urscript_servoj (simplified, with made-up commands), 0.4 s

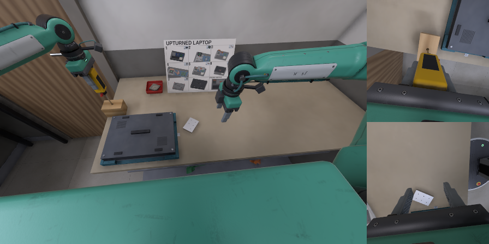R joints 108 52 -109 129 -84 80 -15, 442 -208 153, 1 0 -100, -100 1 -1, 66. L joints 99 53 -94 91 97 -93 -52, 631 343 205, 0 -3 -100, -100 0 0, 42. Torso joints 597. Base. Camera 127 -7 569, 56 -6 -83, -10 -99 0
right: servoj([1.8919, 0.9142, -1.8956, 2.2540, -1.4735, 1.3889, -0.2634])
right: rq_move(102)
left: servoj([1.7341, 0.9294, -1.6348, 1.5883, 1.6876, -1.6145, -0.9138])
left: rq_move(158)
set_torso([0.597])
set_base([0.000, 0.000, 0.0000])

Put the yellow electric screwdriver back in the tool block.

right: servoj([1.8941, 0.9147, -1.8942, 2.2544, -1.4708, 1.3905, -0.2637])
left: servoj([1.6904, 0.9334, -1.6779, 1.6009, 1.6590, -1.5394, -0.9105])
left: rq_move(182)
set_torso([0.596])
set_base([0.000, 0.000, -0.0002])
